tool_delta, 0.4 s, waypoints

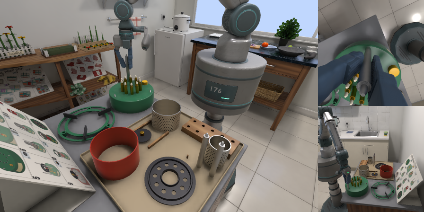R -149 298 798, 0 100 0, 99 0 10, 15. Base. Camera 454, 1 56 83, 100 -2 0

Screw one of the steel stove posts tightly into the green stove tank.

R495498500500500582494 B500501500
